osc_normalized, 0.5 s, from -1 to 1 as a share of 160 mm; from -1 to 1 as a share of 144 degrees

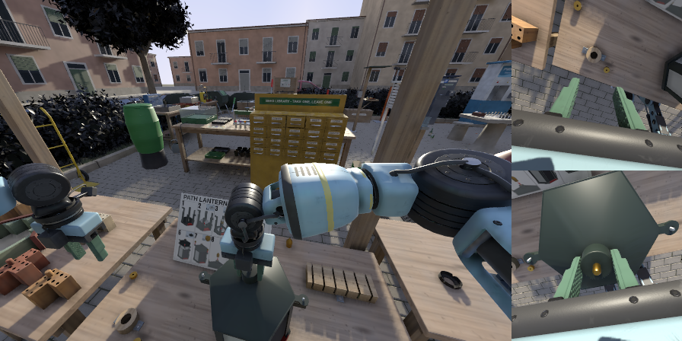R 404 28 1016, 2 -2 -100, -18 -98 1, 41. L 413 428 1050, 1 0 -100, -4 -100 0, 50. Base. Camera 149 4 1434, 88 3 -47, 4 -100 0

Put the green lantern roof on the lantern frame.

[-0.004, 0.002, -0.063, 0.000, 0.000, 0.000, 0.43, 0.000, 0.000, 0.000, 0.000, 0.000, 0.000, 0.08, 0.000, 0.000, 0.000]
